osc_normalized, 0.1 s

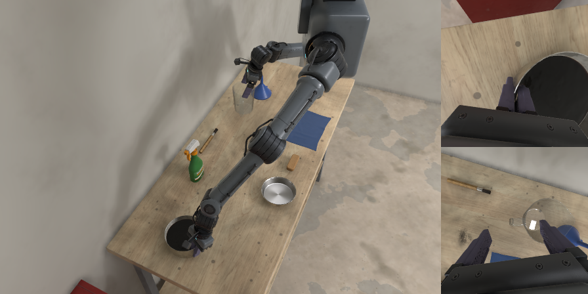R 330 -167 210, 35 -4 -94, 9 -99 8, 94. L 481 625 29, 28 14 -95, 71 -70 11, 9. Base. Camera 249 1311 1361, 10 -68 -73, -99 -10 -5

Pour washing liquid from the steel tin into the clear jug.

[0.000, 0.000, 0.000, 0.000, 0.000, 0.000, -1.00, 0.005, -0.002, 0.019, -0.003, -0.002, 0.000, 1.00, 0.000, 0.000, 0.000]
